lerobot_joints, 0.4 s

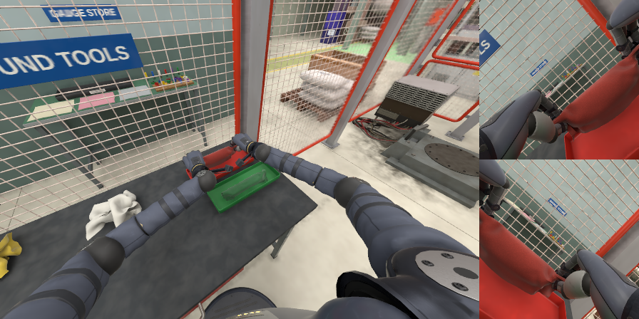R joints 49 35 -61 77 12 -19 45, 730 -151 948, 55 17 -82, 75 34 57, 0, tips 15 40 125, 23 53 126, 3 50 125, -12 47 122, -27 49 109. L joints 46 11 -68 83 -24 -77 77, 668 39 949, 54 18 -82, -81 -14 -57, 0, tips 16 -37 124, 22 -51 126, 6 -50 126, -13 -47 121, -28 -49 109. Torso joints 764. Base. Head -15 45. Camera 130 -21 1478, 68 -18 -71, -26 -97 0
{"right_j1.pos": 49.1, "right_j2.pos": 34.7, "right_j3.pos": -61.4, "right_j4.pos": 76.9, "right_j5.pos": 12.4, "right_j6.pos": -18.8, "right_j7.pos": 44.6, "right_grip.pos": 0, "right_thumb_x.pos": 15.0, "right_thumb_y.pos": 39.8, "right_thumb_z.pos": 124.9, "right_index_x.pos": 22.6, "right_index_y.pos": 52.6, "right_index_z.pos": 126.4, "right_middle_x.pos": 2.9, "right_middle_y.pos": 49.7, "right_middle_z.pos": 124.9, "right_ring_x.pos": -12.3, "right_ring_y.pos": 47.0, "right_ring_z.pos": 121.8, "right_little_x.pos": -27.3, "right_little_y.pos": 49.2, "right_little_z.pos": 109.4, "left_j1.pos": 46.3, "left_j2.pos": 11.2, "left_j3.pos": -67.7, "left_j4.pos": 83.0, "left_j5.pos": -24.1, "left_j6.pos": -77.2, "left_j7.pos": 77.4, "left_grip.pos": 0, "left_thumb_x.pos": 16.2, "left_thumb_y.pos": -36.8, "left_thumb_z.pos": 124.4, "left_index_x.pos": 21.7, "left_index_y.pos": -51.2, "left_index_z.pos": 125.9, "left_middle_x.pos": 5.6, "left_middle_y.pos": -50.1, "left_middle_z.pos": 126.3, "left_ring_x.pos": -12.9, "left_ring_y.pos": -47.3, "left_ring_z.pos": 121.4, "left_little_x.pos": -27.6, "left_little_y.pos": -49.0, "left_little_z.pos": 109.0, "t1.pos": 764.4, "forward.pos": 0.0, "left.pos": 0.0, "turn_left.pos": 0.0, "pan.pos": -14.9, "tilt.pos": 45.0}

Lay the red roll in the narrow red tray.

{"right_j1.pos": 51.2, "right_j2.pos": 30.7, "right_j3.pos": -61.8, "right_j4.pos": 65.0, "right_j5.pos": 11.7, "right_j6.pos": -7.8, "right_j7.pos": 43.6, "right_grip.pos": 0, "right_thumb_x.pos": 20.1, "right_thumb_y.pos": 76.8, "right_thumb_z.pos": 105.8, "right_index_x.pos": 18.9, "right_index_y.pos": 29.2, "right_index_z.pos": 114.9, "right_middle_x.pos": 5.2, "right_middle_y.pos": 41.2, "right_middle_z.pos": 120.0, "right_ring_x.pos": -12.3, "right_ring_y.pos": 47.4, "right_ring_z.pos": 121.8, "right_little_x.pos": -27.3, "right_little_y.pos": 49.1, "right_little_z.pos": 109.4, "left_j1.pos": 47.8, "left_j2.pos": 6.8, "left_j3.pos": -68.4, "left_j4.pos": 72.8, "left_j5.pos": -29.3, "left_j6.pos": -73.4, "left_j7.pos": 82.1, "left_grip.pos": 0, "left_thumb_x.pos": 19.2, "left_thumb_y.pos": -72.1, "left_thumb_z.pos": 106.0, "left_index_x.pos": 18.5, "left_index_y.pos": -28.6, "left_index_z.pos": 114.7, "left_middle_x.pos": 4.9, "left_middle_y.pos": -37.7, "left_middle_z.pos": 119.2, "left_ring_x.pos": -12.9, "left_ring_y.pos": -47.2, "left_ring_z.pos": 121.4, "left_little_x.pos": -27.5, "left_little_y.pos": -48.9, "left_little_z.pos": 109.0, "t1.pos": 764.3, "forward.pos": 0.2, "left.pos": 0.0, "turn_left.pos": 0.0, "pan.pos": -14.8, "tilt.pos": 45.1}
